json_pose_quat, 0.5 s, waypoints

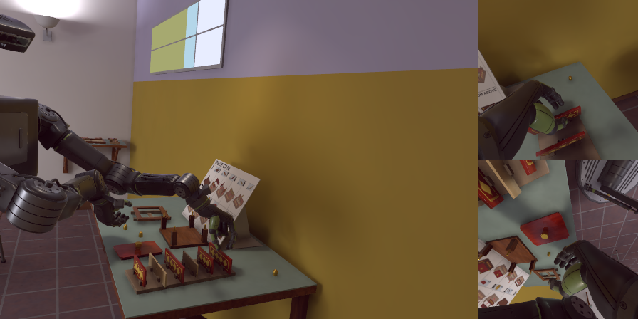R 349 231 143, 33 94 -13, -28 -3 -96, 30, tips 15 24 124, 21 69 125, 4 69 125, -12 70 122, -28 72 109. L 687 177 87, 21 -31 -93, -83 -56 0, 23, tips 15 -28 125, 24 -66 125, 6 -66 125, -10 -40 66, -22 -39 59. Base. Camera 771 -912 535, -6 99 -15, 99 7 10
{"right": {"position": [0.349, 0.231, 0.143], "rotation": [0.659, -0.719, 0.219, -0.026], "gripper": 0.030, "thumb": [0.015, 0.024, 0.124], "index": [0.021, 0.069, 0.125], "middle": [0.004, 0.069, 0.125], "ring": [-0.012, 0.070, 0.122], "little": [-0.028, 0.072, 0.109]}, "left": {"position": [0.687, 0.177, 0.087], "rotation": [0.088, 0.868, -0.458, 0.169], "gripper": 0.023, "thumb": [0.015, -0.028, 0.125], "index": [0.024, -0.066, 0.125], "middle": [0.006, -0.066, 0.125], "ring": [-0.010, -0.040, 0.066], "little": [-0.022, -0.039, 0.059]}, "base": [0.000, 0.000, 0.000]}

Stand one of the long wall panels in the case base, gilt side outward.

{"right": {"little": [-0.027, 0.072, 0.109]}, "left": {"position": [0.690, 0.174, 0.051], "rotation": [0.085, 0.871, -0.452, 0.169], "thumb": [0.015, -0.027, 0.124], "little": [-0.022, -0.039, 0.060]}}
